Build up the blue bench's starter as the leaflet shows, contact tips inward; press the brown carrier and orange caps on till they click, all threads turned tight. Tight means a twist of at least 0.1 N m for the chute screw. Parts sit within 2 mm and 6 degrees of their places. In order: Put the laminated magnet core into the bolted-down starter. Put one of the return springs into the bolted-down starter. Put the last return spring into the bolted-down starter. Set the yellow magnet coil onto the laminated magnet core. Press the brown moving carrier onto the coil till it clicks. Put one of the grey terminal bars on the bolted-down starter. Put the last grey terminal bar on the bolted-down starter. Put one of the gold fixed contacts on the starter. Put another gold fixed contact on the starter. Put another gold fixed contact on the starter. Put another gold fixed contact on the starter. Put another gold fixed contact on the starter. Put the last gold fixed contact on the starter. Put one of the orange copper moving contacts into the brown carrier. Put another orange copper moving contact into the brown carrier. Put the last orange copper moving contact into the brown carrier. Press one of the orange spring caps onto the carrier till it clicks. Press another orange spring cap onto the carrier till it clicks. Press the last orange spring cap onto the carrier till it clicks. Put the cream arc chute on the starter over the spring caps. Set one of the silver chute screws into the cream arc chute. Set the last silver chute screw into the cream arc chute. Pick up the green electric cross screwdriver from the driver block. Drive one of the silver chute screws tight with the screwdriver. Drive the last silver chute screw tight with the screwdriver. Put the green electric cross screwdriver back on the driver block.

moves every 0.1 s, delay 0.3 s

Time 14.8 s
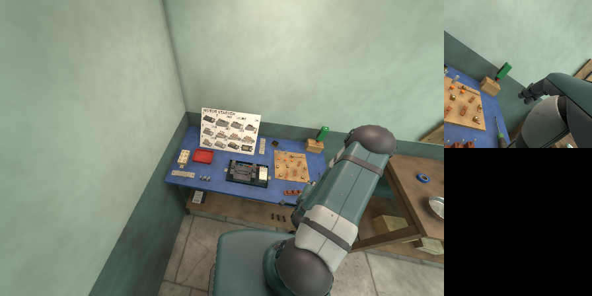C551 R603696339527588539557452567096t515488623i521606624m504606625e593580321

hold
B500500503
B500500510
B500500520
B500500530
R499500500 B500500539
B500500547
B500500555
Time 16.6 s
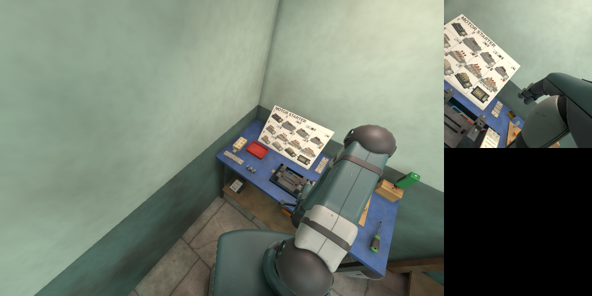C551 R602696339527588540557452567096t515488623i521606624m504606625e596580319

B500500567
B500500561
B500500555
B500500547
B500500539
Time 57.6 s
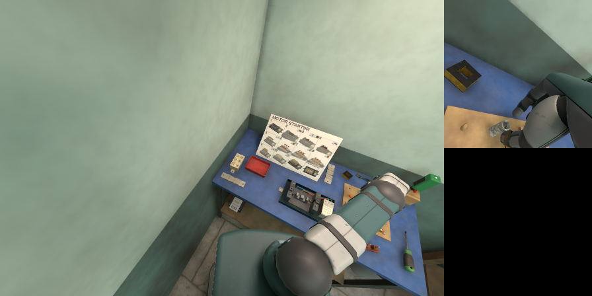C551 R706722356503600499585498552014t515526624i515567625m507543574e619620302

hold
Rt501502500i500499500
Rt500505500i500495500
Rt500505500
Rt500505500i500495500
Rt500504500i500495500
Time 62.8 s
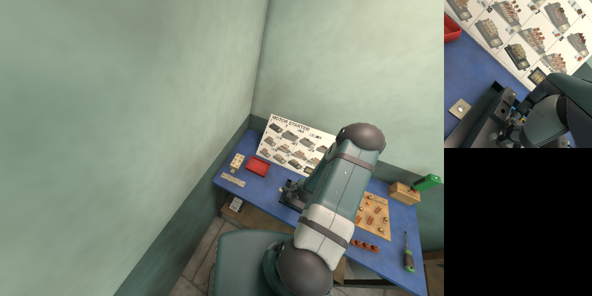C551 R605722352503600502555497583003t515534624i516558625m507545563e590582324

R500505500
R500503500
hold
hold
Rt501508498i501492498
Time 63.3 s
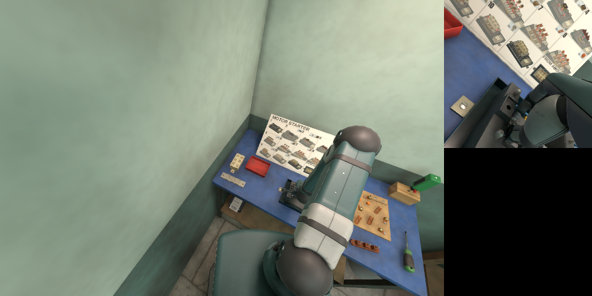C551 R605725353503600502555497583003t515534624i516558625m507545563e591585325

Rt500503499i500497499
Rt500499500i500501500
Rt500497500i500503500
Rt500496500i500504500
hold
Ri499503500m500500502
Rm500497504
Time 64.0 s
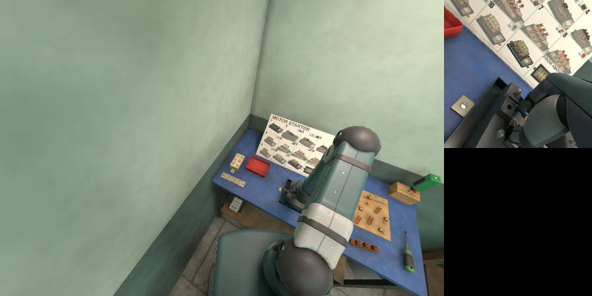C551 R605725353503600502555497583006t515532624i516560626m507545563e591585325

Rm499499507
Rm499500504
Rm500500503
Rm500500502
Rm500500502
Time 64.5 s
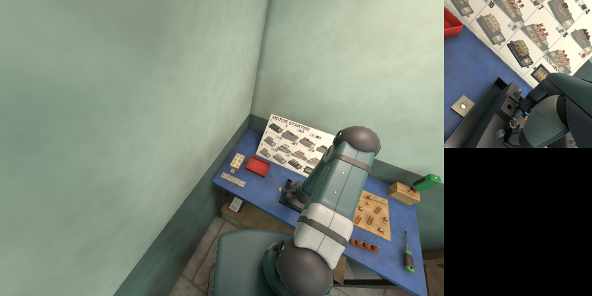C551 R605725353503600502555497583010t515529624i515565626m507543567e591586325

R500496500m500500502
R500479500m500500502
R500461500m500500502
R501453502m500500502
R504453506499500500500
R506454510m500501502
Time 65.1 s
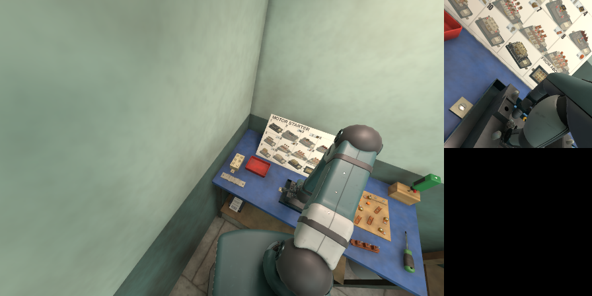C551 R605722353503600502555496583010t515529624i515565626m507543571e590582324

R507455511498500501500
R507454512
R508454513499499500500
R508454513499499500500
R508454512
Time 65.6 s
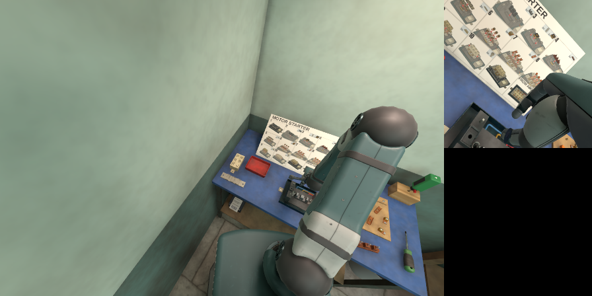C551 R608696356502600501555498584010t515529624i515565626m507543574e582559312

R508454512499500501500
R507458511
R504474507499499500500
R502491503
R501499501500500500500
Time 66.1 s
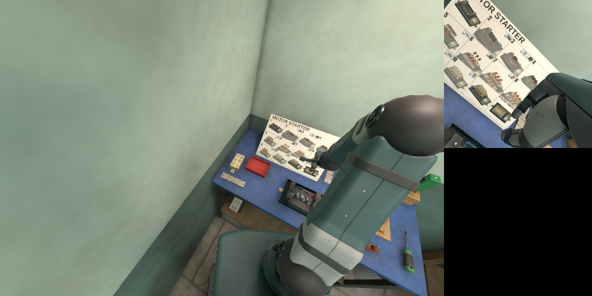C551 R612671363502600499554499584011t515529624i515565626m507544574e572544298

R500501500
R499501500 B500500499
B500500496
B500500489
B500500481
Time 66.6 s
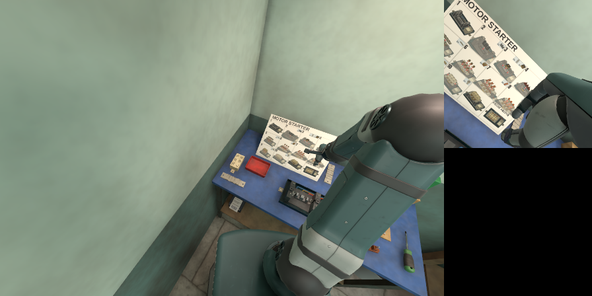C551 R613664365502600499554500584011t515529624i515565626m507544574e570541295

B500500474
B500500467
R501500500 B500500460
B500500454
B500500448
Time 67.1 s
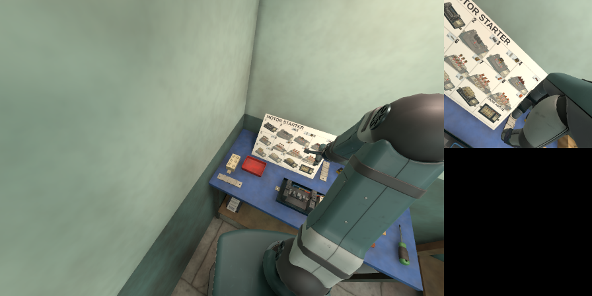C551 R613664365502600499554500584011t515529624i515565626m507544574e570541295

R500500499 B500500442
B500500437
B500500432
B500500428
R501500500 B500500425
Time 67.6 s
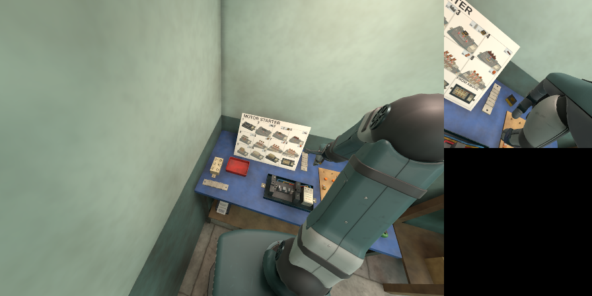C551 R613664365502600499554500584011t515529624i515565626m507544574e570541295

B500500422
B500500419
B500500418
B500500417
B500500417
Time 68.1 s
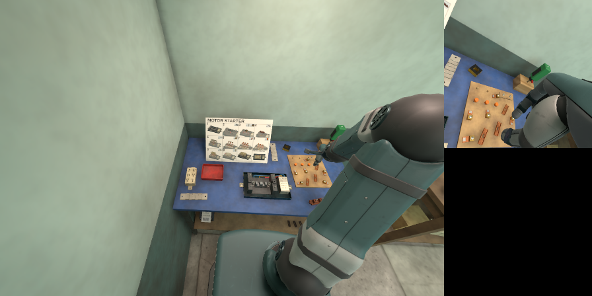C551 R613664365502600499554500584011t515529624i515565626m507544574e570541295

B500500418
B500500419
B500500421
B500500423
B500500427
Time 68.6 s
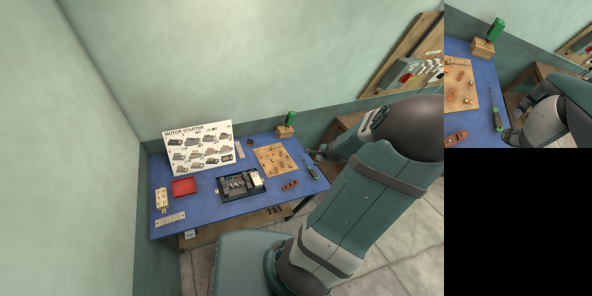C551 R613664365502600499554500584011t515529624i515565626m507544574e570541295

B500500430
B500500435
B500500440
B500500446
B500500452
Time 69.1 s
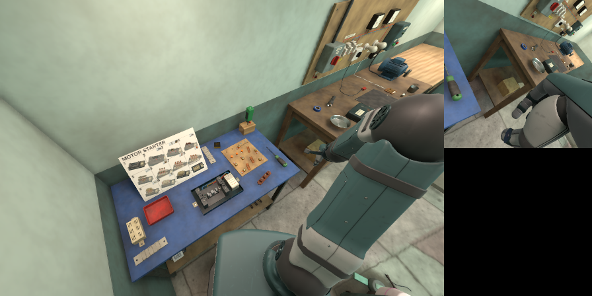C551 R613664365502600499554500584011t515529624i515565626m507544574e570541295

B500500458
R499499500 B500500465
B500500472
B500500479
B500500486
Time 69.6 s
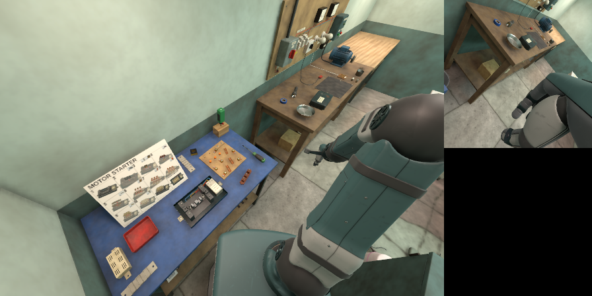C551 R613664365502600499554500584011t515529624i515565626m507544574e570541295

R500500500
B503500499
B508500501
R500501501 B509500500
B505500502
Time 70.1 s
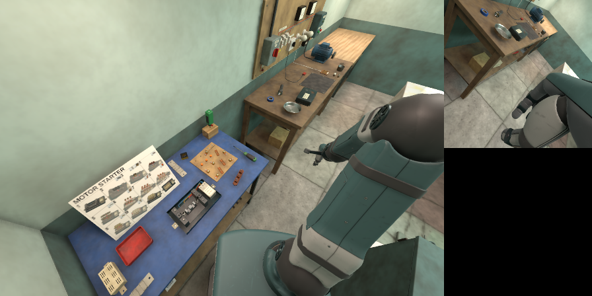C551 R613664365502600499554500584011t515529624i515565626m507544574e569541295

B501500511
B499500526
R499499500 B499500540
B500500552
R499500501 B500500561
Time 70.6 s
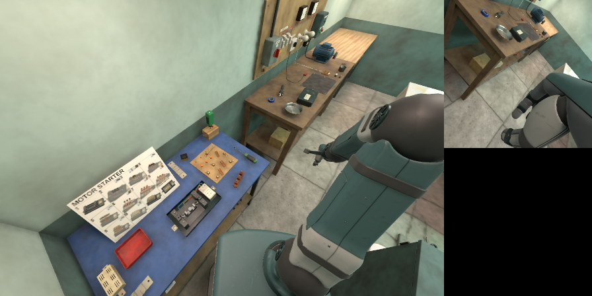C551 R613664365502600499554500584011t515529624i515565626m507544574e569541295

B500500568
B500500572
B500500573
B500500570
B500500564
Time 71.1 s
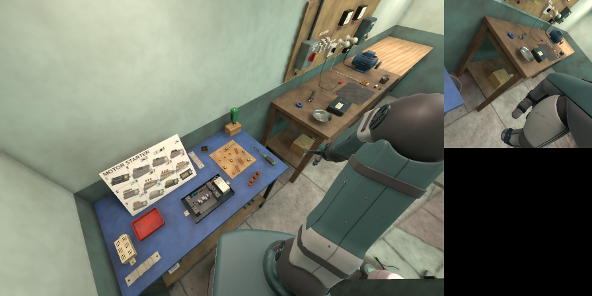C551 R612664365502600499554500584011t515529624i515565626m507544574e569541295

B500500555
B500500545
B500500531
R501500500 B500500516
hold
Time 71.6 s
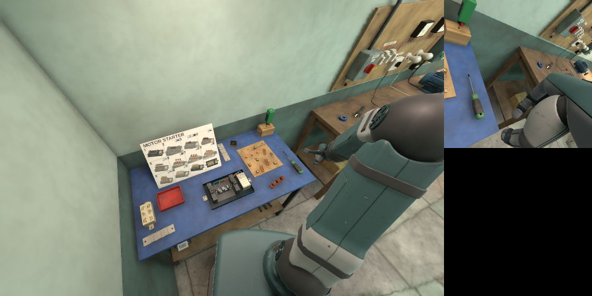C551 R613664365502600499554500584011t515529624i515565626m507544574e570541295

hold
R500500500
hold
hold
R494512519501497500500t500488500i500511500
